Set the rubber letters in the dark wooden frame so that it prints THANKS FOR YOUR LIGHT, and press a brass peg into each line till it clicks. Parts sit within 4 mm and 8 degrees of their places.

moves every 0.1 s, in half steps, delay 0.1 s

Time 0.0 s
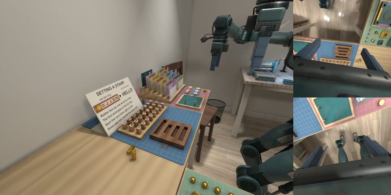C523 R590541439500600500556500583110e647500487 L576519353500600500444500417110e612473288

hold
B503502502
B512507507
B524514514
B536520520
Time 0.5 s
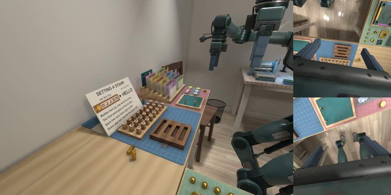C523 R587541438499600500555500584110e644500487 L574518352499600500446500416110e610473287

B545526525
B551530529
B554532531
B554531531
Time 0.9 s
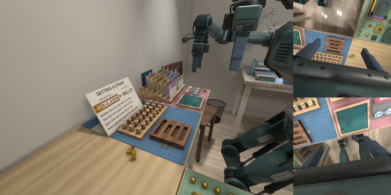C523 R560541431500600500548500588110e617500485 L554519345500600500452500412110e597473283

B551530529
B545527526
B537522522
B527515516
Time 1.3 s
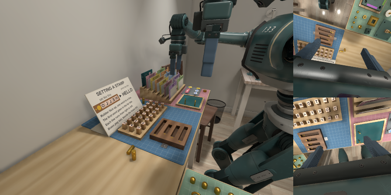C523 R532541422500600500541500591110e583500479 L533519335500600500460500408110e581473277

B515508509
hold
hold
hold
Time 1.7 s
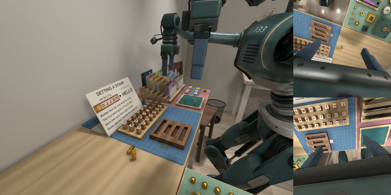C523 R525541419500600500539500592110e572500476 L528519332500600500462500408110e576473274

hold
hold
hold
hold
R517500512
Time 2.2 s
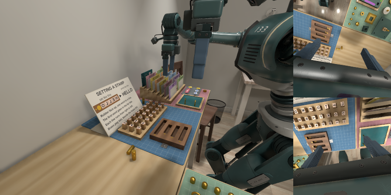C523 R526541419500600500539500592110e572500477 L529519332500600500462500408110e576473274

R537500524
R557500538e533484559
R572500546e544476570
R578500552
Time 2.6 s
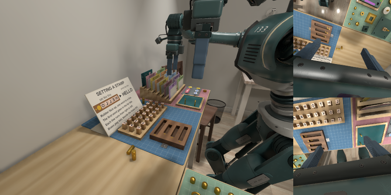C523 R532541423500600500539500592110e576499484 L529519332500600500462500408110e576473274

R578500554
R578500554
R580500551
R580500551
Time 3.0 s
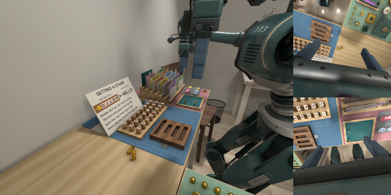C523 R549541435499600500539501592110e587499499 L529519332500600500462500408110e576473274

R576500550
R563500541
R548500531
R526500517
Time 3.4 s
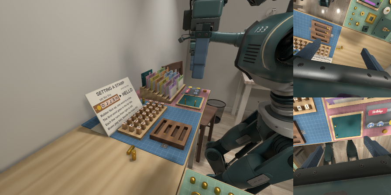C523 R565541445500600499539501592110e600500510 L529519332500600500462500408110e576473274

hold
hold
hold
hold
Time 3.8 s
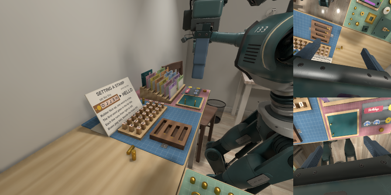C523 R568541447500600500539500592110e603501512 L529519332500600500462500408110e576473274

L498500500502498500500
L494502501506494499500
L488502501512488499500
L484502504516484498500
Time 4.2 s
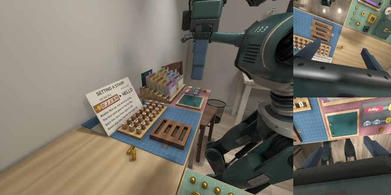C523 R568541447500600500539500592110e603501512 L528519332500600503465503407110e576474274

L480504504520480496500e490538487
L475506507524476495500e486550485
L471510509527472493500e484556486
L465510512529468491500e481556490
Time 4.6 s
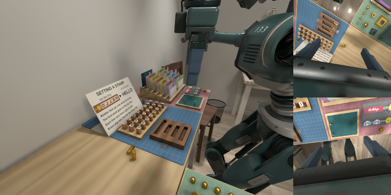C523 R568541447500600500539500592110e603501512 L523520333501598519480519404110e574482271

L462512516533468486500e477564493
L458516523534466482500e472570497
L453518529536466478500e462576504
L450520540535466474500
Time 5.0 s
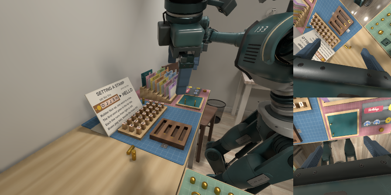C523 R568541447500600500539500592110e603501512 L515523337505590543507542410110e569495269

L449520550535468470500e450578522
L449522562532470466500e445572532
L448520576530474462500e439566545
L450518592528478461500e434560556
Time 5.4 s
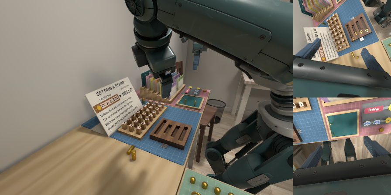C523 R568541447500600500539500592110e603500512 L504528349511575566539558428110e559512274

L455514604523480457500e431554568
L461510617517484456500e428540578
L468506630511488456500e428528591
L477502639505492457500e431516598
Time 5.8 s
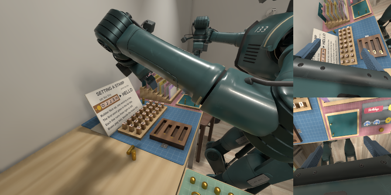C523 R568541447500600500539500592110e603501512 L494530372523558578565551443110e543524289

L488498646499494458500e435504606
L499496651490496463500e440486611
L509500650480496468500e448472614
L516508641469496477500e457456616
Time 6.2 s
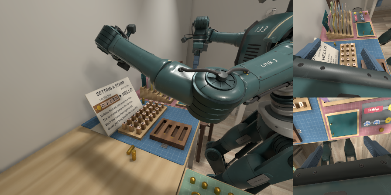C523 R568541447500600500539500592110e603501512 L492530404537552577579527445110e529524312

L516516621462496486500e468444610
L508524594458492499500e480438593
L499528564455490507500e491432578
Re500500500 L488528540453488515500e498432569
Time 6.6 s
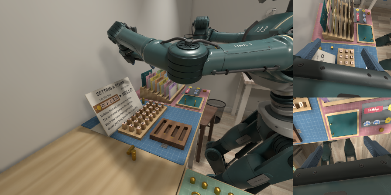C523 R568541447500600500539500592110e603501512 L495534427538569562583504444110e521513335

L478520523456488519500e505434560
L471514509460486523500e508438551
L464504500462484524500e512440549
L461494494467484526500e515448541
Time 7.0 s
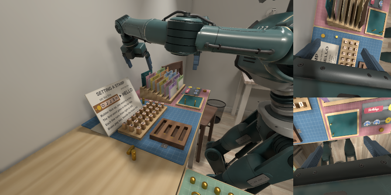C523 R568541447500600500539500592110e603500512 L490538431522589539588500452110e522499349

L461484492471484525500e516450538
L462480488475484525500e516456532
L462474486477484525500e517460528
L466474486480486522500e515466525
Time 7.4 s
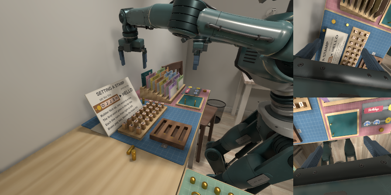C523 R568541447500600500539500592110e603501512 L481534429501598521592507462110e525489357

L473474489486488518500e514472521
L477478491490490515500e512478515
L483482492491494511500e510484513
L489488495495496507500
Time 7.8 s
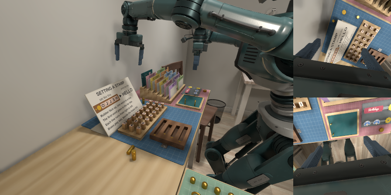C523 R568541447500600500539500592110e603501512 L475529427487599510594516469110e528482362

L496494498
hold
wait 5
L502502500
hold
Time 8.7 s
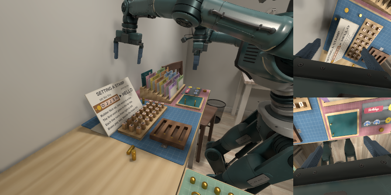C523 R568541447500600500539500592110e603501512 L475528426485599508594517470110e529481363

hold
L502502500500500500491
L512518503500502500500
L523540506498504498477
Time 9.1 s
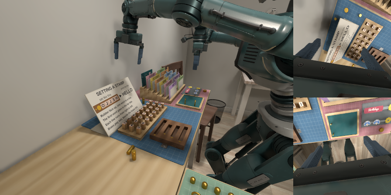C523 R568541447500600500539500592110e603501512 L475528426485599508594517470108e529481362

L537562510495506494500
L546574513495508492476
L550580513495510492500
L550582513495510492477
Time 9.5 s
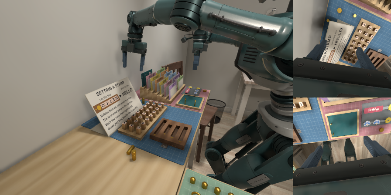C523 R568541447500600500539500592110e603501512 L482540428488599506593513466076e527485360

L550582513495508492500
L550580513495508492477
L550580513495508492500
L548580513495508492482
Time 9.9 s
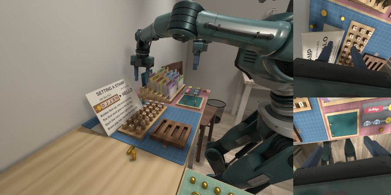C523 R568541447500600500539500592110e603501512 L493557431494600503591507459044e525491361

L542582511497508494500e500534518
L533580508497506494500e502534518
L519570504498504496500
L506556501
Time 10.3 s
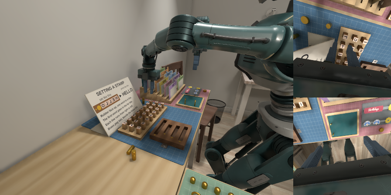C523 R568541447500600500539500592110e603501512 L502575433499600500589501454026e525499365

L502532500
hold
hold
hold
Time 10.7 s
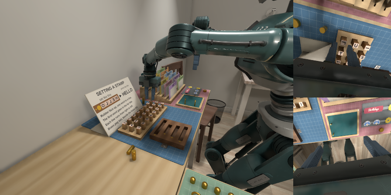C523 R568541447500600500539500592110e603501512 L503583434500600500588500453026e525503366

hold
hold
L498498500
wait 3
L504508502
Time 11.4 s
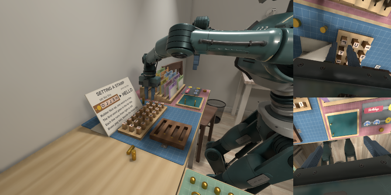C523 R568541447500600500539500592110e603501512 L502582433500600500588500453026e525503366

L508518501
L506522501
L502520500
L500518500
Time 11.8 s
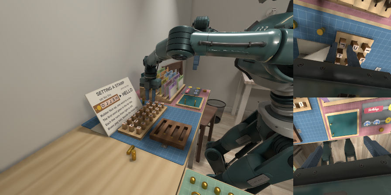C523 R568541447500600500539500592110e603501512 L503586434500600500588500453026e525505367

L500518500
L500512500
hold
hold
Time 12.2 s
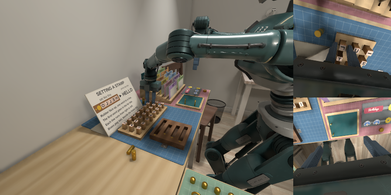C523 R568541447500600500539500592110e603501512 L503589434500600500588500453026e526507367

L500500500500500500497
hold
L500500500500500500476
hold
hold
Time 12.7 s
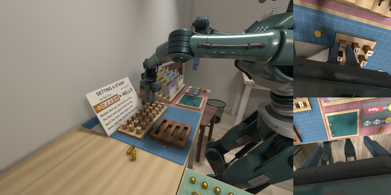C523 R568541447500600500539500592110e603501512 L503589434500600500588500453016e526507367

hold
L500486500
L500460498
L506442483
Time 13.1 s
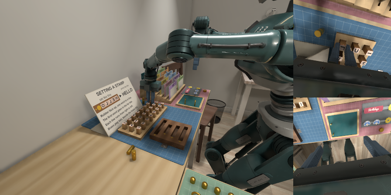C523 R568541447500600500539500592110e603501512 L504588434500600500588500453015e526506367

L520440460
L535456434
L545478413
L547496400e492468406
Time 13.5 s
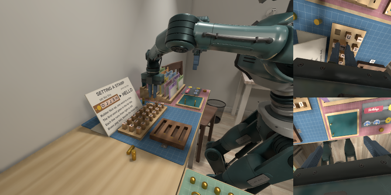C523 R568541447500600500539500592110e603501512 L507576426499600500588501453015e523497356

L549502398e499468405
L551502398e504478407
L551502398
L549502398
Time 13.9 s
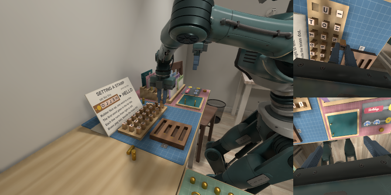C523 R568541447500600499539500592110e603501512 L518576405500600500588501453015e523491336

L549504398498500500500
L550508404
L553516414
L549526434e520532431
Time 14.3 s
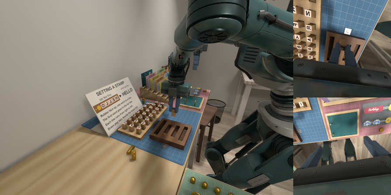C523 R568541447500600500539500592110e603501512 L529576384499600500588501453015e527490315

L544534461e508534465
L530530483
L513514494
hold
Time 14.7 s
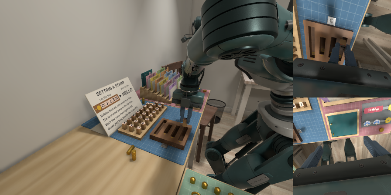C523 R568541447500600500539500592110e603500512 L538582374500600500588500453015e530495307

L500500500
hold
L500502502
L504504500e500508498
L504506500e501520492
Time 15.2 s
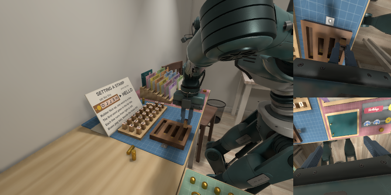C523 R568541447500600500539500592110e603500512 L539583374500600500588500453015e529496307

L502508500e501522492
L500508500
L500510500
L500510502
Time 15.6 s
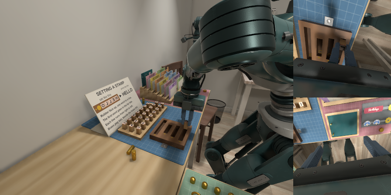C523 R568541447500600500539500592110e603501512 L539585374500600500588500453015e530499306

L500510502
L500510502
L500512500
L500510500
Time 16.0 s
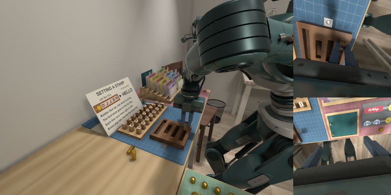C523 R568541447500600500539500592110e603501512 L540587374500600500588500453015e529500307

L500508502
L500506502
hold
L500502500
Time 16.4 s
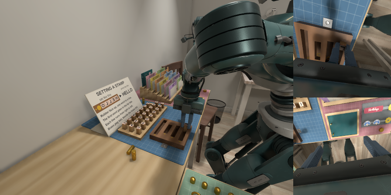C523 R568541447500600500539500592110e603501512 L540588374500600500588500453015e528501308

hold
hold
L500502500500500500510
L500502500500502500508
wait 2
